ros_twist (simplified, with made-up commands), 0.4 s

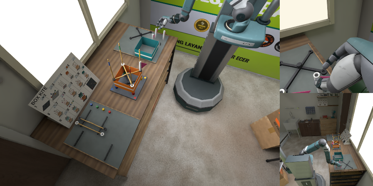R 38 -546 117, 46 -54 -71, -76 -65 0, 14, tips 15 27 124, 15 67 125, 6 44 74. Base. Camera 1161 -215 1076, -43 -21 -88, -38 92 -3

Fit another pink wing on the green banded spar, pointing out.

twist: {linear: {x: 0.020, y: -0.021, z: -0.044}, angular: {x: 0.00, y: 0.00, z: 0.02}}
gripper: {position: 0.014}
thumb: {thumb_x: 0.000, thumb_y: 0.000, thumb_z: 0.000}
index: {index_x: 0.000, index_y: 0.000, index_z: 0.000}
middle: {middle_x: 0.000, middle_y: 0.000, middle_z: 0.000}
cmd_vel: {linear: {x: 0.000, y: 0.000}, angular: {z: 0.000}}
